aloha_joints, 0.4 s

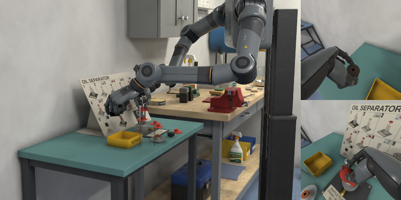R joints 51 53 -98 96 -11 -22 148, 545 -38 128, -4 61 -79, 99 -9 -12, 5, tips 17 31 124, 25 61 125, 6 44 65, -13 42 58. L joints 7 39 -17 94 26 -47 66, 634 322 174, 22 -45 -86, -85 -53 6, 21, tips 17 -21 123, 26 -72 125, 6 -45 63, -14 -43 56. Torso joints 888. Base. Camera 446 1897 502, 3 -98 -17, -100 -3 0
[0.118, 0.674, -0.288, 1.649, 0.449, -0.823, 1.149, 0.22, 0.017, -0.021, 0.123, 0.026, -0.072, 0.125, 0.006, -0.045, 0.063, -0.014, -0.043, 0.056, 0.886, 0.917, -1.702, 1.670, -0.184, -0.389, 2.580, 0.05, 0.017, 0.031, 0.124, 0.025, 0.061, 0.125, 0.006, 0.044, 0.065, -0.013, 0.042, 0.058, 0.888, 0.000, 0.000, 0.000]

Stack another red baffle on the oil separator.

[0.119, 0.675, -0.289, 1.648, 0.450, -0.823, 1.149, 0.06, 0.019, -0.034, 0.120, 0.025, -0.060, 0.122, 0.006, -0.045, 0.063, -0.013, -0.043, 0.056, 0.782, 0.844, -1.633, 1.547, -0.252, -0.347, 2.568, 0.00, 0.019, 0.038, 0.122, 0.024, 0.054, 0.123, 0.006, 0.044, 0.065, -0.014, 0.042, 0.058, 0.889, 0.000, 0.000, 0.000]
